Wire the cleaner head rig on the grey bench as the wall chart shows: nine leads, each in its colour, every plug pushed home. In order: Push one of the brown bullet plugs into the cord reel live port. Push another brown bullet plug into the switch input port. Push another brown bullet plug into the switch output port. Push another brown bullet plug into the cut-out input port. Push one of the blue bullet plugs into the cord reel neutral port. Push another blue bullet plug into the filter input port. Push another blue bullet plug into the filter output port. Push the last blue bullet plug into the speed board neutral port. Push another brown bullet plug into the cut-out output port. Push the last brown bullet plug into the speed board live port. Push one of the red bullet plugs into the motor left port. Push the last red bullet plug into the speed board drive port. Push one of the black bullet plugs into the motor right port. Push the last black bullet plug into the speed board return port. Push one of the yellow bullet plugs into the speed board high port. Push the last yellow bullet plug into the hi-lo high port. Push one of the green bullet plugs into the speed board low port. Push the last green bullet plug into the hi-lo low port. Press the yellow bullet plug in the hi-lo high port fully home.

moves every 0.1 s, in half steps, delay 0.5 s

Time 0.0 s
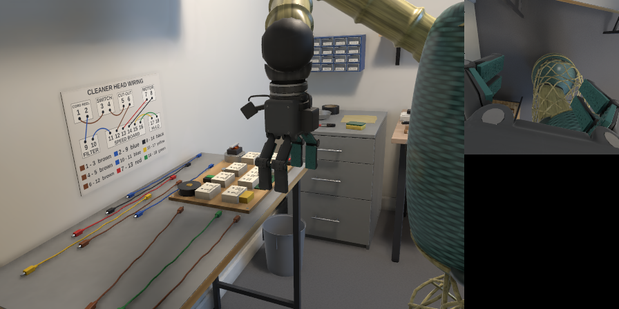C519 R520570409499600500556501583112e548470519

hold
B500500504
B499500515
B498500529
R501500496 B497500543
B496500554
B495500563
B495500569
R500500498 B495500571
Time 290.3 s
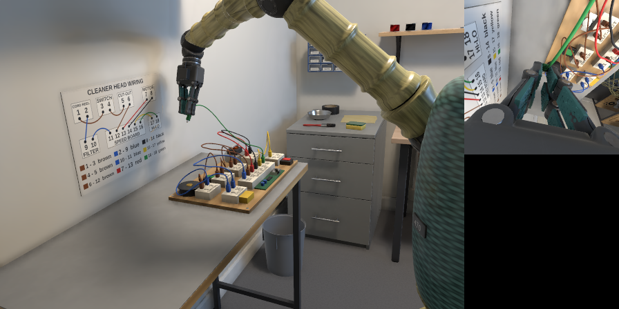C519 R460566570489596474594501465011e529484484

R601506522537460501500
R601506522537460504500
R603508525536460506500
R608508529529458506500e603432511
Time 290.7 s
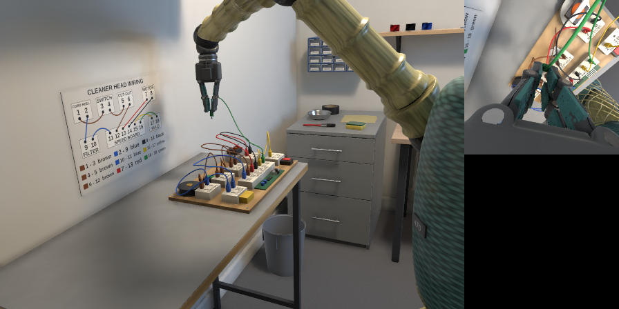C519 R480566575499600499600501495011e534478469

R613506533521454505500e612432538
R613514535511450505500e629432576
R605528534504448502500e637440604
R576560528500448500500e606466619
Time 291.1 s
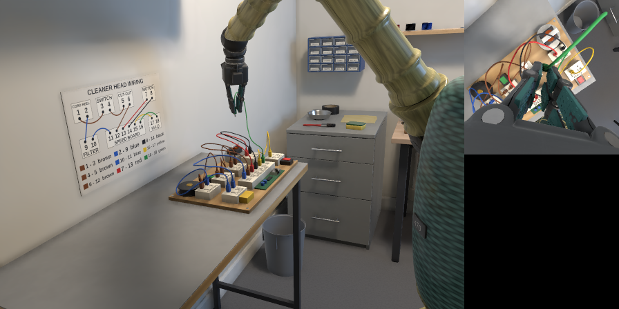C519 R502568580492596525597501526011e549466461

R539590517500448500500e564492626
R514604510502454499500e533510621
R509602509502462499500e517520615
R509588506500474500500e509522596
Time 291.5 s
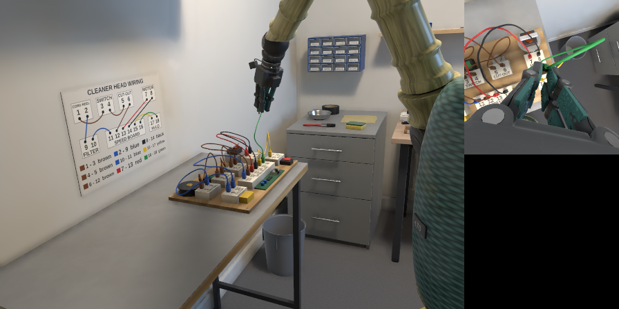C519 R526571587476592532581500559011e577452477

R504572502500486500500
R502554499
R500536497502498499500
R499520496
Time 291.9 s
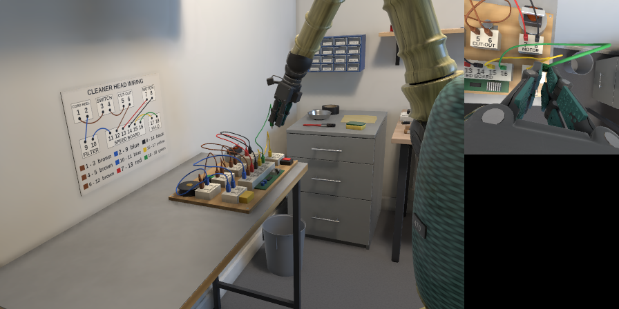C519 R534591591466592522554500584011e587453504

hold
hold
hold
hold
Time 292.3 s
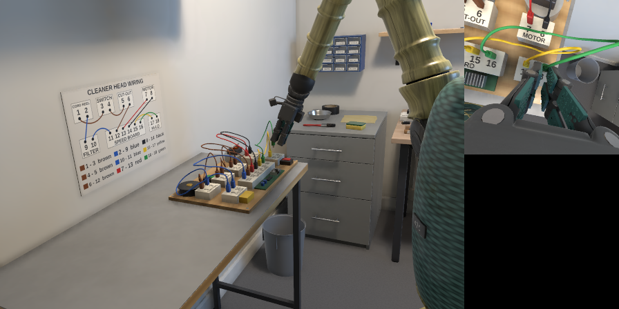C519 R535606592465592518546500589011e590457518

R498504501502500506500e530502525
R498508501504500512500e557504543
R503510500503498515500e546506538
R503510500504500512500e522506524
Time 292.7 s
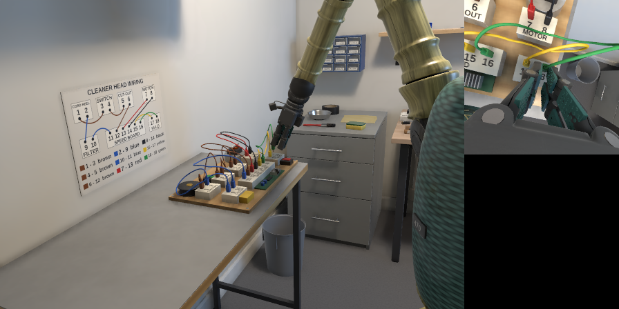C519 R535607592465592519546499589011e590457519

R497510500503500508500e509506516
R500512500e505506514
R503512500e503506515
R503512500e503506515
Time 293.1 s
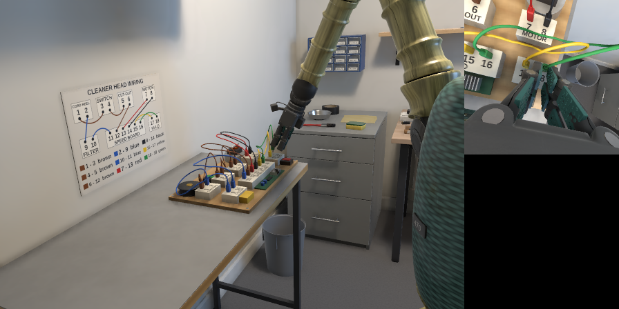C519 R535609592458589520545501589011e597458525

R503514500500502497500e494506509
Re479504498
R499512498
hold
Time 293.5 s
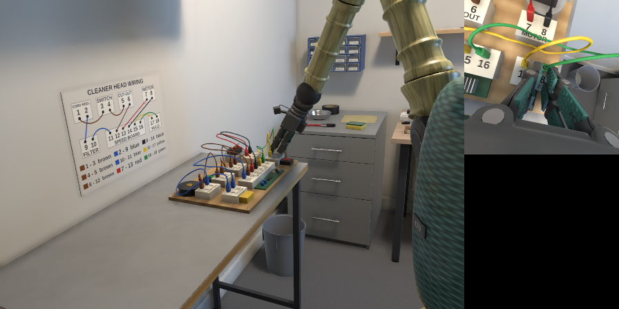C519 R535611592454586522545501589011e600459529

hold
R497502500e454498476
R497494500e435492456
R497488500e438492453
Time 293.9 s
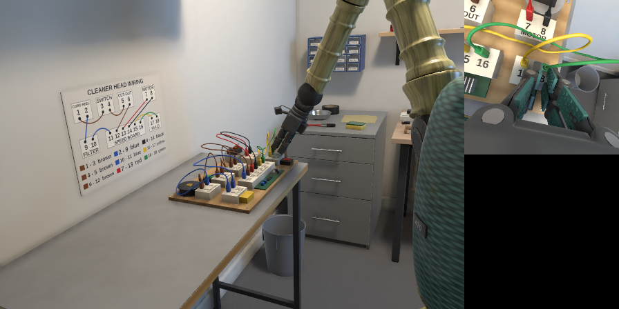C519 R535611592454586522546501589011e602460531

R499486498e456494462
R503488500e467496470
R502490499e471498476
Re482498485
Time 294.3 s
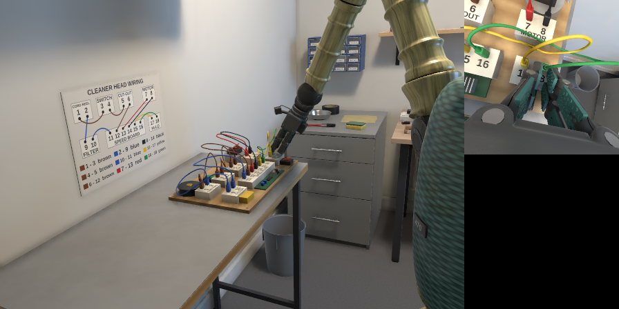C519 R535611593455587522546501589011e595459526

R499498498
hold
hold
hold
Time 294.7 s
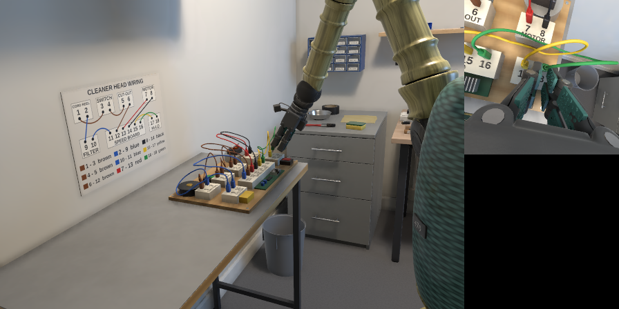C519 R535608593456587522546501589011e587458519

R500502500498500490500
R500508500493500480500
R496512498496500483500
R500512500
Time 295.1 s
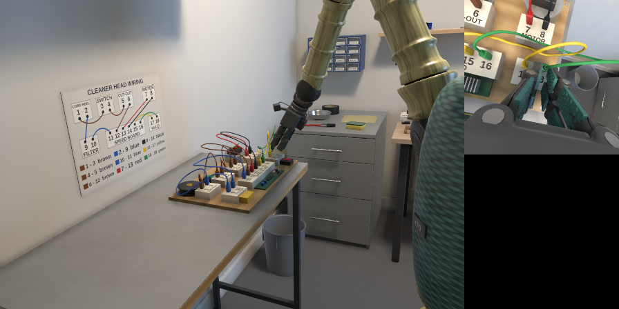C519 R535608593456587522546501589011e586458518

R504512499
R500512497
R499510498
R499508498
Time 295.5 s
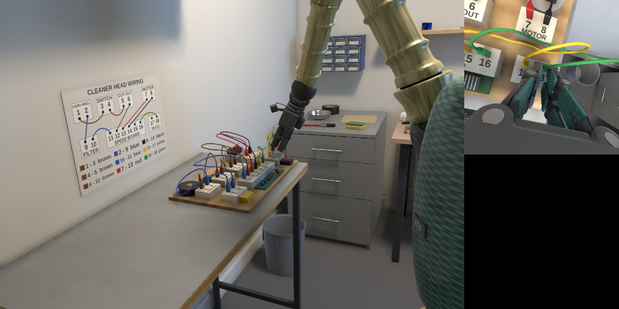C519 R534610592465592519545499589011e570461510

hold
hold
R499516498e492508510
R499524498
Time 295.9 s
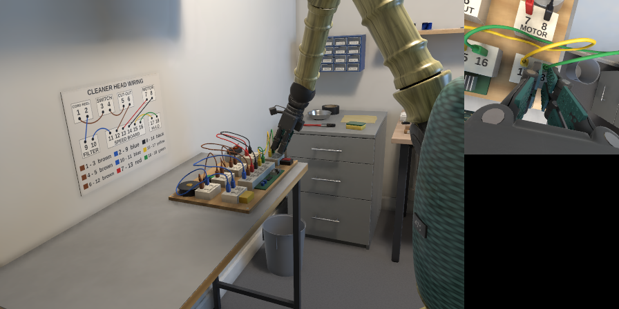C519 R535611592465591520546498589011e571461513

hold
hold
R499514498
hold
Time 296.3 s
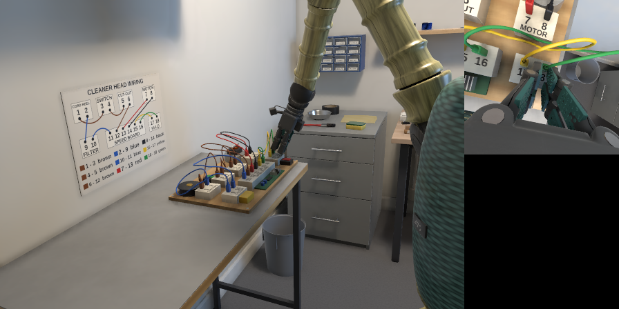C519 R535612592464591520546498589011e571461513

hold
R499508498
R499498498
R499494498
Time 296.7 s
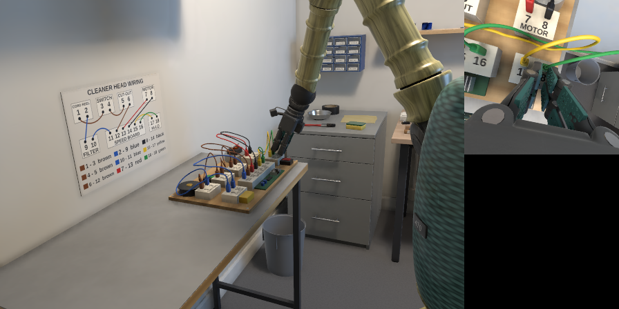C519 R535613592464591520546498589011e573461515

hold
hold
hold
R499496498501498502514
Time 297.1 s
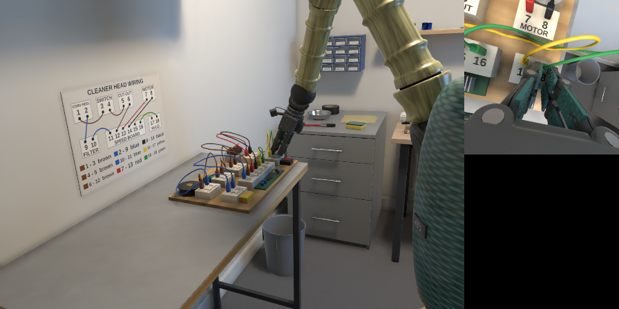C519 R535613592464591520546499589011e572461514

R499498498501500502510
hold
R502500499
hold
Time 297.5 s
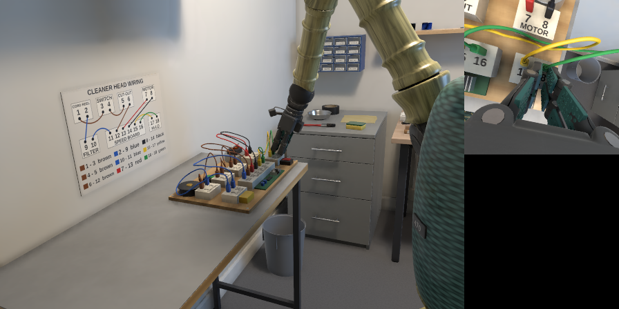C519 R534613592465592519546499589011e570462512

hold
hold
hold
R514488492
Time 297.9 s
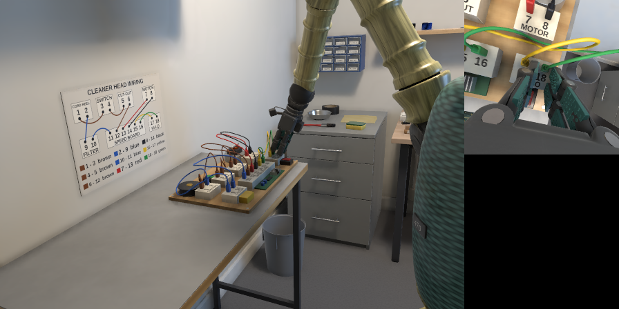C519 R534612592465591519546499589021e571461513

R526476484499500498500
R516476471495500493500
R496486463493500490500e432510431
R486498466492500486500e421522433
R487502475492500489500e434524448
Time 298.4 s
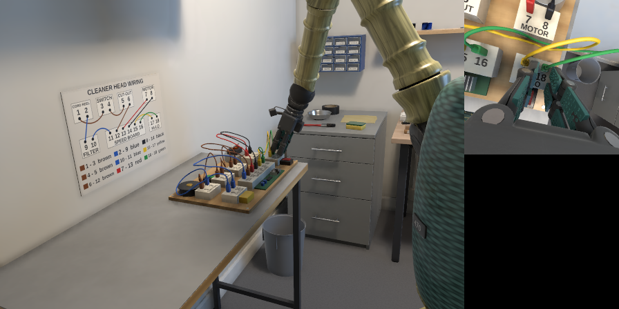C519 R535612592465591519546499589021e572461512

R494500485495500493500e460516472
Re486506490
R498500497
R497500500
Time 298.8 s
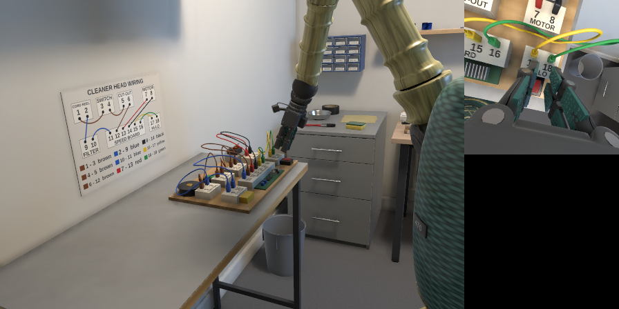C519 R537608586469594516546499589021e561462499

R496500501
R489506505
R480512509
R478518511
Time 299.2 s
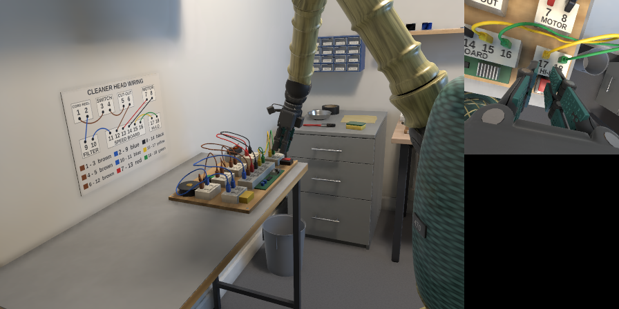C519 R536608583474596514546500589021e556464495

R483518507
R492510503
R497502500
hold
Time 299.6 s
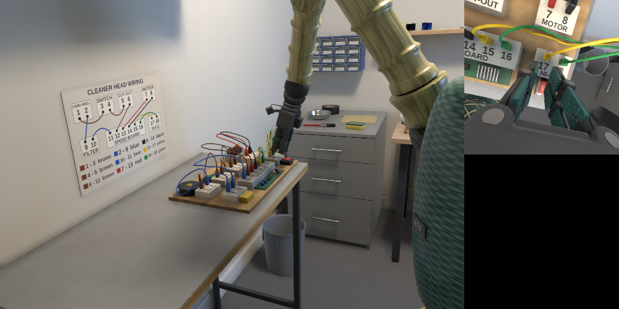C519 R534609584474596514546500589021e555465496

R500498500500500500479
R500500500
hold
hold
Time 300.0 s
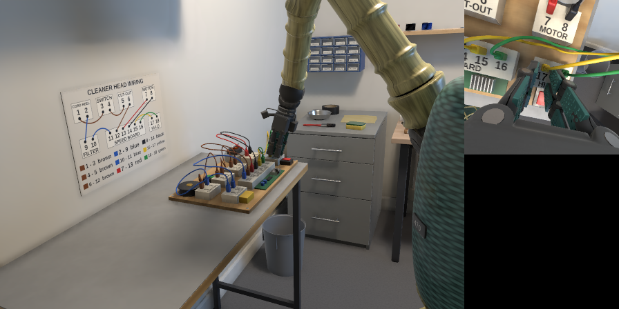C519 R530613585474596514546500589021e553467499

hold
hold
R502504499
R502510499
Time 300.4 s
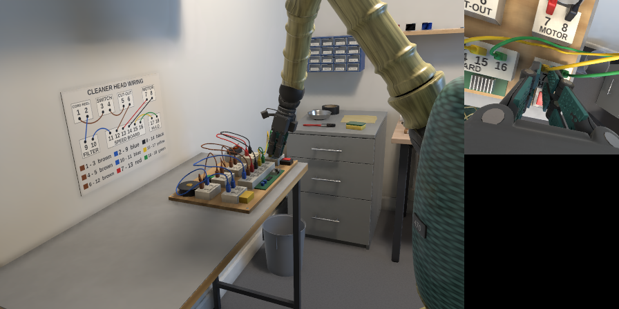C519 R530612585474596514546500589011e553467499

R502516499
R500518500
R499520498
hold
hold
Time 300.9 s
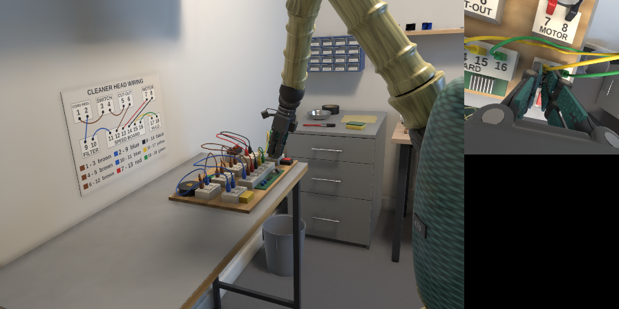C519 R530613585473595514546500589011e554466500

R499508498
R499498498
R499496498e482508485
Re488504494
hold
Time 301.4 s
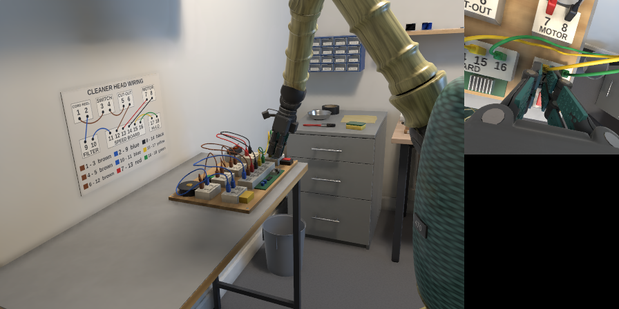C519 R531613585472595515546499589011e556466501

hold
hold
hold
R499498498498498501514
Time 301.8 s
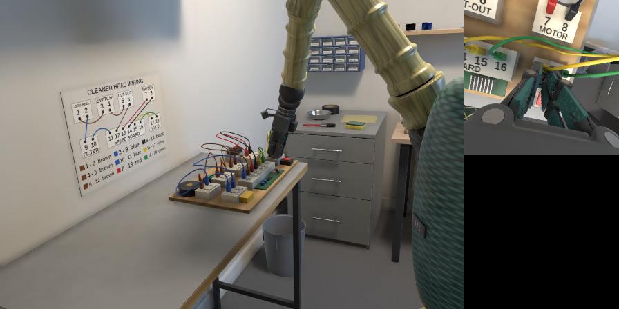C519 R530613585474596514546500589011e553467498

R497498500498498501510
R497500500500500500500
R500500500
hold
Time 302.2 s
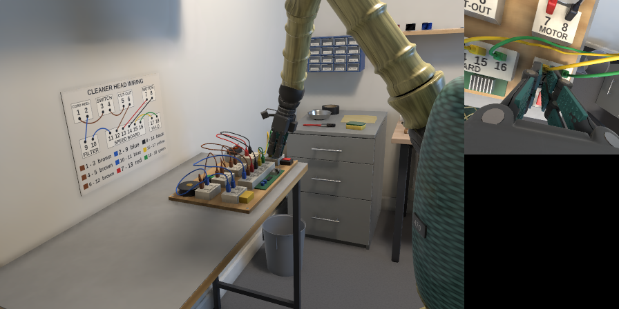C519 R530613585474596514546500589011e553467499

hold
hold
hold
R507480495
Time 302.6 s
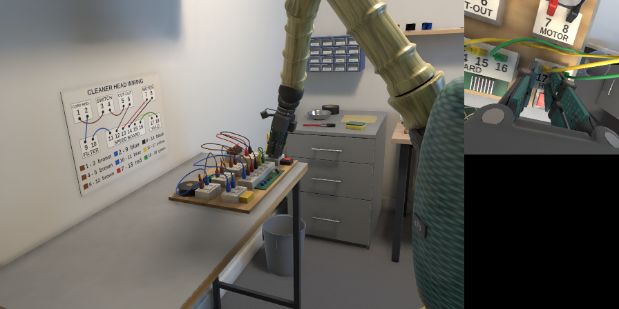C519 R530613585474596513545500589021e553467499

R513456491500500500519
R516432488e512482440
R512418486501500502500e513480428
R500406483503500505500e521476419
R489398478503500508500e528476414
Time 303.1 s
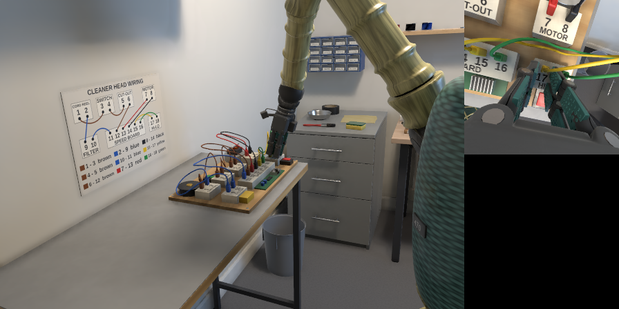C519 R530612585474596513545500589021e553466498

R482406474504500509500e530480420
R474418474504500509500e529484430
R475434478504500509500e526488443
R479446483504500509500e521492453
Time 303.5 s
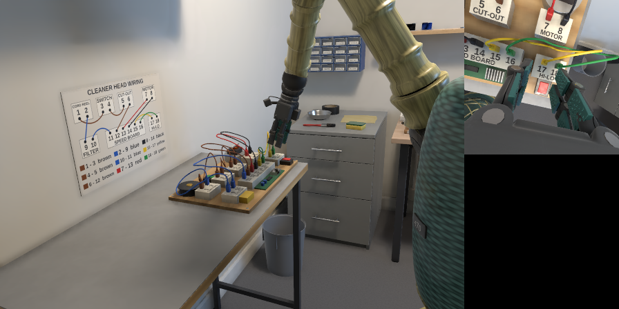C519 R533596583473595514545500589040e558461482

R485458486e516494467
R490470490502500503500e512494479
R495484496e508496490
Re502500499
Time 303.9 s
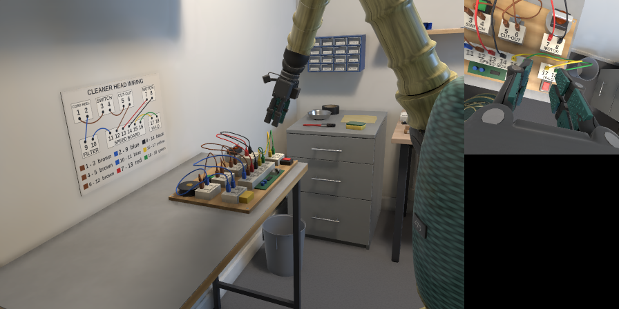C519 R529577578466593517545500589040e564457466

hold
hold
hold
hold
